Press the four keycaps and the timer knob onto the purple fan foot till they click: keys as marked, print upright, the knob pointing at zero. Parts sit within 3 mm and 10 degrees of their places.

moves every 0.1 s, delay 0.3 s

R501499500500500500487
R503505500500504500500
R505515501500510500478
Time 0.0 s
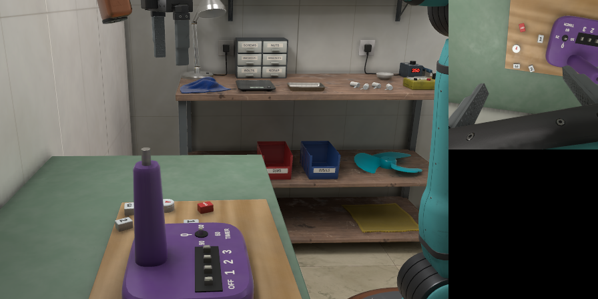C519 R475527459500600500543500410110

R509532502500521500500
R513550503500533500487
R516563503500543501500
R517570504500549501487
R518571504500552501500
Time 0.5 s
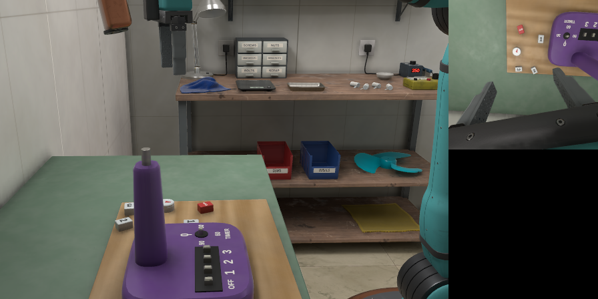C519 R477533459500600500530500405074

R518572504500553500488
R518572504500553500500
R518572505500553500500
R517570505500551500500
R516566504501547500500
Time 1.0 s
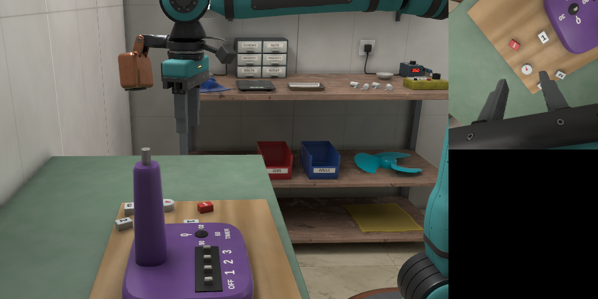C519 R483562461500600500462500407046

R514555503501538500500
R511541502501528500500
R507524502500517501500
R504512501
hold
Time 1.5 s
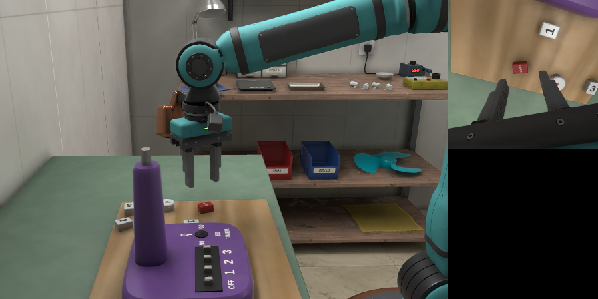C519 R489589462500600500414500450046

hold
hold
R501498500
hold
hold
R502497500
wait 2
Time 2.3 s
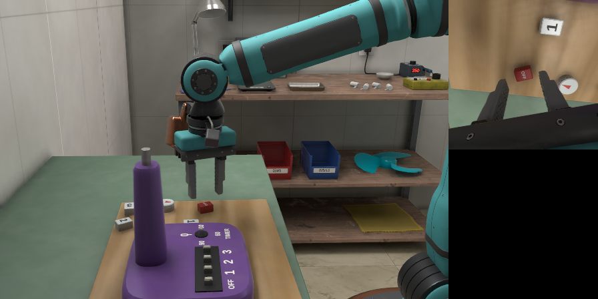C519 R490594463500600500409500459046

hold
hold
R500507500
R500515500500499500500
R500520500
R500520500
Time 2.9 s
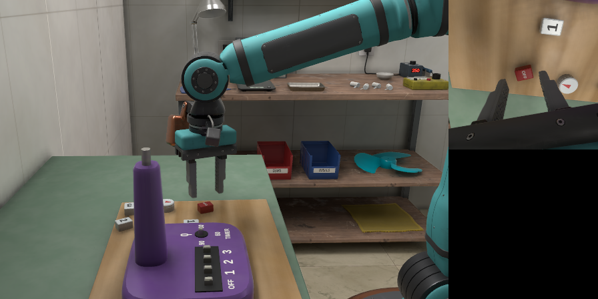C519 R490593463500600500409500459046

R501514500
R501508500
R501503500
hold
hold
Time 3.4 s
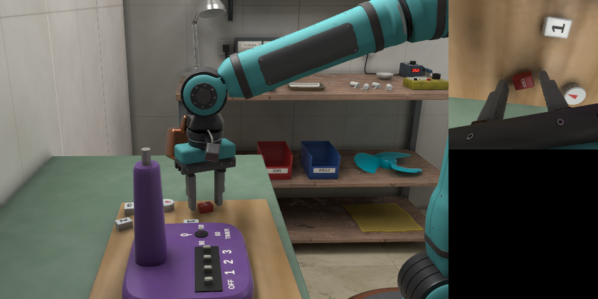C519 R490601463500600500409500458046

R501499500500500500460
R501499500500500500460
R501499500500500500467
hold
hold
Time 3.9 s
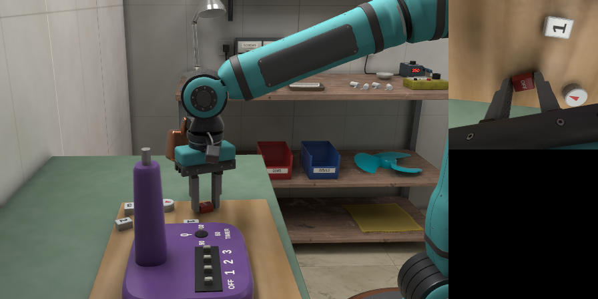C519 R490601463500600500409500458028

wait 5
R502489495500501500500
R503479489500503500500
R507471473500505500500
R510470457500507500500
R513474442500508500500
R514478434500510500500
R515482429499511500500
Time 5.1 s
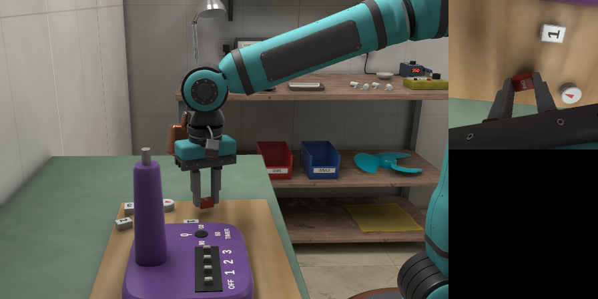C519 R491597460500600500408500461028

R515486427499511500500
R515489426499511500500
R513492425499511500500
R509494424499511500500
R505497424499510500500
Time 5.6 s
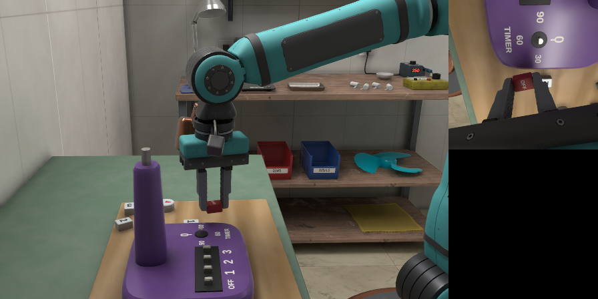C519 R495588434499600501404500473028

R499499426499509499500
R494501431499508499500
R490503445
R490504460499503500500
R493503478
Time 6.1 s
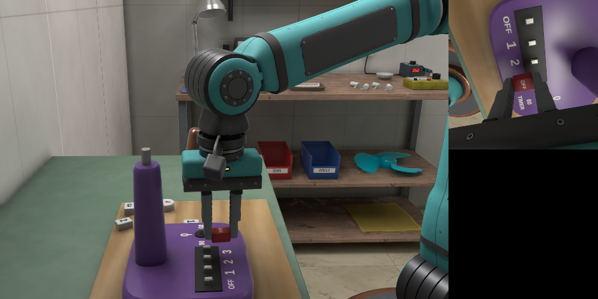C519 R498586404499600501401500488028

hold
R499500497
hold
hold
hold
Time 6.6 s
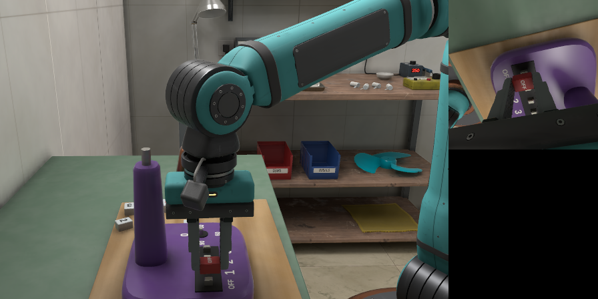C519 R495587388500600500400500493028

R500502500500501500500
R500505500
R500508500
R500509500
R501512500
R501515501
